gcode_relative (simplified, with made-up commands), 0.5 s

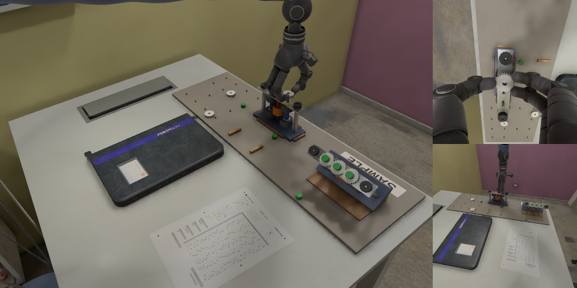R 657 -775 147, -2 1 -100, -75 66 2, 25, tips 0 -27 159, 15 21 160, -15 21 160. Base. Camera -230 -836 705, 72 25 -65, 27 -96 -7

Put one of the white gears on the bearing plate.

G91 G1 X0.4 Y-0.4 Z-9.1 A0.0 B0.0 C0.0 S10.4
